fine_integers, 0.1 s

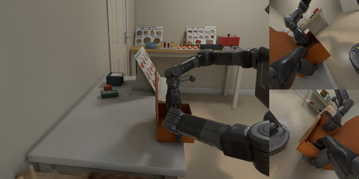R 445 -123 823, 0 -1 -100, -8 100 -1, 35, tips 15 21 124, 21 72 125, 4 70 125, -12 71 121, -27 76 109. L 444 94 821, -1 -25 -97, 6 97 -25, 5, tips 17 -38 122, 21 -58 124, 4 -58 123, -13 -57 121, -28 -59 109. Base. Camera 500 881 1330, 15 -93 -35, -99 -15 -1
44544,-12326,82269,1299,-31375,173,3532,1513,2062,12419,2101,7227,12527,378,6960,12505,-1224,7098,12146,-2708,7624,10949,44403,9398,82133,-906,-31128,3941,513,1678,-3766,12249,2130,-5784,12412,398,-5773,12342,-1256,-5684,12083,-2770,-5933,10896,0,0,0

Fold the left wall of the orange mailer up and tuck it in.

44428,-12659,82765,1436,-31375,-513,3069,1513,1962,12418,2102,6727,12526,378,6460,12505,-1224,6598,12146,-2708,7327,10949,44290,9222,82601,-766,-31242,2714,0,1669,-5231,11752,2028,-4861,12107,398,-5456,12237,-1237,-5575,12010,-2783,-5929,10903,-11,-13,3
